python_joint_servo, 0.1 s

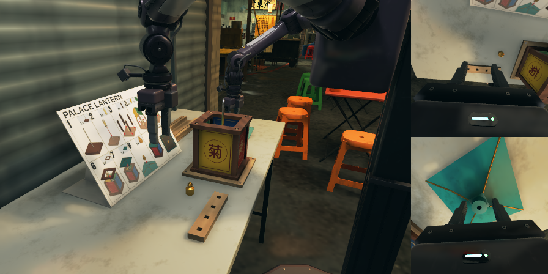R joints 88 44 -125 79 -54 5 -40, 512 -313 860, 1 0 -100, -21 -98 0, 54. L joints 124 65 -134 111 -73 8 -41, 433 340 1031, 0 0 -100, 13 -99 0, 50. Torso joints 826. Base. Camera 17 875 1295, 44 -82 -37, -88 -48 2
right.servo_j([1.543, 0.766, -2.180, 1.382, -0.939, 0.087, -0.707])
right.gripper.move(0.054)
left.servo_j([2.158, 1.127, -2.335, 1.929, -1.277, 0.145, -0.710])
left.gripper.move(0.050)
torso.move(0.826)
base.move(0.000, 0.000, 0.000)

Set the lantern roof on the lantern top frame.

right.servo_j([1.543, 0.765, -2.179, 1.379, -0.941, 0.089, -0.708])
right.gripper.move(0.014)
left.servo_j([2.157, 1.126, -2.335, 1.928, -1.276, 0.146, -0.711])
